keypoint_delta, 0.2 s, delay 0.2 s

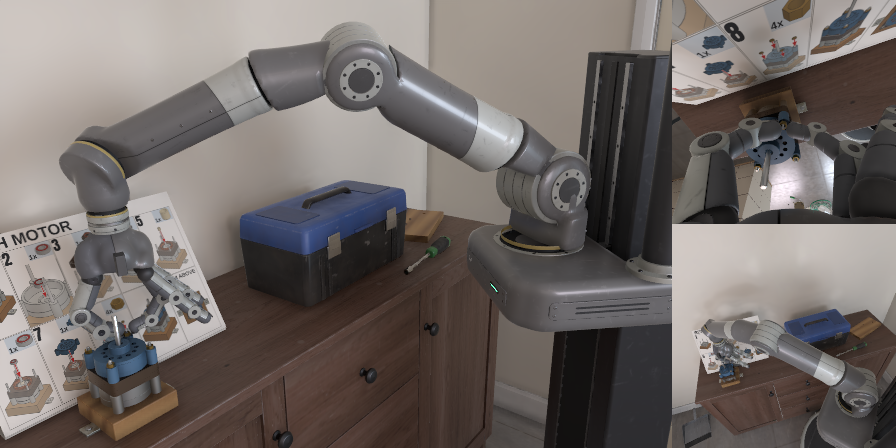R -350 442 827, 0 100 0, 87 0 49, 5, tips 0 -15 158, 30 125 157, 0 13 160, -30 119 162. Base. Camera 555, -1 31 95, 100 3 0

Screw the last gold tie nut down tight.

R500500500502501505496501495t500505498i500497503m500492497r500502497 B500500500
